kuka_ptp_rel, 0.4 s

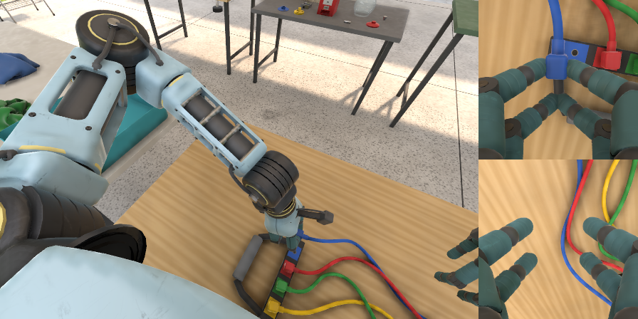R joints 91 73 -92 126 91 -89 -107, 383 -264 161, -1 1 -100, -94 34 1, 42, tips 19 -29 131, 19 29 131, -19 29 131, -19 -29 131. L joints 103 34 -119 133 -108 52 -67, 327 26 96, 12 -28 -95, -98 -18 -7, 10, tips 18 12 129, 19 -15 130, -19 -4 130, -19 4 130. Torso joints 716. Base. Camera 117 37 589, 53 31 -79, 51 -86 0

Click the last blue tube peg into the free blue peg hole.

R: PTP_REL {A1 0.09, A2 -0.08, A3 0.10, A4 0.15, A5 -0.15, A6 -0.33, A7 -0.04}
L: PTP_REL {A1 0.02, A2 -0.04, A3 0.03, A4 0.10, A5 -0.08, A6 0.06, A7 0.16}
L: GRIP(0.0)
L: SET_thumb({thumb_x -0.1, thumb_y 0.0, thumb_z 1.0})
L: SET_index({index_x 0.0, index_y 0.1, index_z -2.0})
